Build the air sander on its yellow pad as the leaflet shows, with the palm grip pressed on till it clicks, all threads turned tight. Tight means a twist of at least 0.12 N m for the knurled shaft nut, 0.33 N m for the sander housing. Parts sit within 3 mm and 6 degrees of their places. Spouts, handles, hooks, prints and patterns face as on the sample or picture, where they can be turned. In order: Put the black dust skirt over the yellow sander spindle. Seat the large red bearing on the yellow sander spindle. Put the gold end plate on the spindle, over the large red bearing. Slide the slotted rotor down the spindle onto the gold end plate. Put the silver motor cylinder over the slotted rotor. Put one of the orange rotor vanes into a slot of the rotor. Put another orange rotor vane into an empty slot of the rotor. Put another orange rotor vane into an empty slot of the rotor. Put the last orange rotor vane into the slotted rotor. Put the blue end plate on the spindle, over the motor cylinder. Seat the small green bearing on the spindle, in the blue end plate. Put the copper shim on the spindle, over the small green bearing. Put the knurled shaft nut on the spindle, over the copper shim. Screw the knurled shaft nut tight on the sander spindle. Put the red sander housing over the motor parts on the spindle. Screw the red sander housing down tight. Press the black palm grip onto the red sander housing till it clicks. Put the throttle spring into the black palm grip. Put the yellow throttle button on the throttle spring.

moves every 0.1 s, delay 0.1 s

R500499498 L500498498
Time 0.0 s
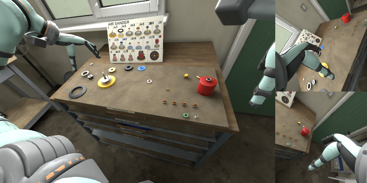C545 R546539286500600500566500575081t513490603i518589604m503590605e586493217 L445550342500600500434500425081t513510603i518411604m503410605e379545289 E542536

B500503501
B501509505
R499498500 B501518511
B501528516
B501536521
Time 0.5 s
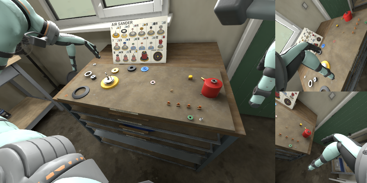C545 R545540286499600500566500575081t513490603i518589604m503590605e585493217 L444549342500600500434500425081t513510603i518411604m503410605e379545289 E542536

B502544525
B502551529
B502557533
B501561536
B501564537
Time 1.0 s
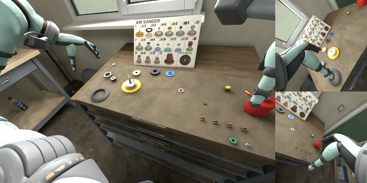C545 R545539286500600500566500575081t513490603i518589604m503590605e588493214 L445549342500600500434500425081t513510603i518411604m503410605e382545288 E542536

B502566538
B502568539
B501568539
B501566538
B502562537
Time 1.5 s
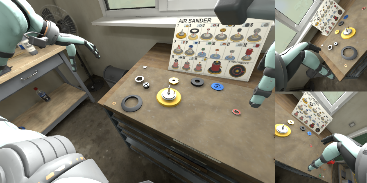C545 R545539286500600500566500575081t513490603i518589604m503590605e588492213 L445550342500600500434500425081t513510603i518411604m503410605e383545287 E542536

B502558534
B502553531
B501547527
B501540523
B501532518
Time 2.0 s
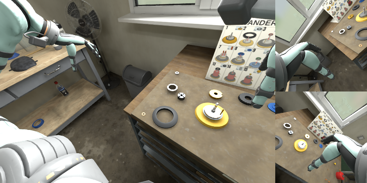C545 R546539285500600500566500575081t513490603i518589604m503590605e588493214 L445550341500600500434500425081t513510603i518411604m503410605e382545287 E542536

B501522513
B501513508
R503499496
hold
hold
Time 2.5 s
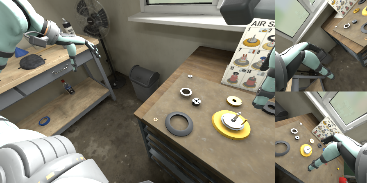C545 R546539285500600500566500575081t513490603i518589604m503590605e587493216 L445550341500600500434500425081t513510603i518411604m503410605e380545288 E542536

hold
hold
hold
hold
hold
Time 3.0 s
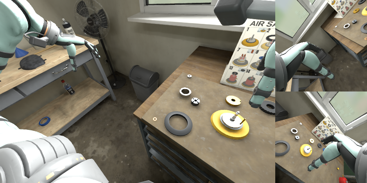C545 R546539286500600500566500575081t513490603i518589604m503590605e586493217 L445550342500600500434500425081t513510603i518411604m503410605e379545288 E542536

hold
hold
E497500
E482500
E454500
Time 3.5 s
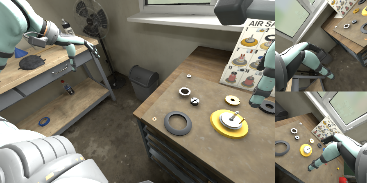C545 R545539286500600500565500576081t513490603i518589604m503590605e586493218 L444550342500600500435500424081t513510603i518411604m503410605e379545288 E542536

E421499
E391499
E370499
E360499
E362499
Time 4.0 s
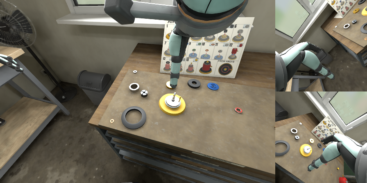C549 R512538301500600500521500598081t513490603i518589604m503590605e580492260 L396549301500600500479500402081t513510603i518411604m503410605e365544222 E513536

E377499
E403499
E438500
hold
hold
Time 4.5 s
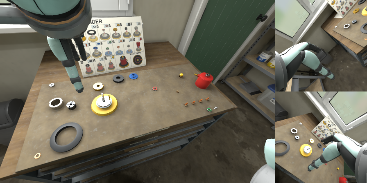C548 R472539296500600500467500594081t513490603i518589604m503590605e551492298 L373549236500600500533500406081t513510603i518411604m503410605e388544152 E480536

hold
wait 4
L502499500
L502501502500500499500
L502503505501500498500e496504505
L503506508501501498500e494508507
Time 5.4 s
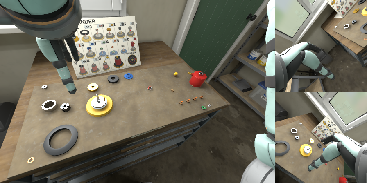C548 R470539295500600500464500593081t513490603i518589604m503590605e549492299 L373549233501600500535500407081t513510603i518411604m503410605e389544150 E479536

L504510512501501497500e493509508
L505512516502501495500e491511512
L507514520502502495500e489512516
L509516524501502495500e487513520
L512517527501502495500e487512521
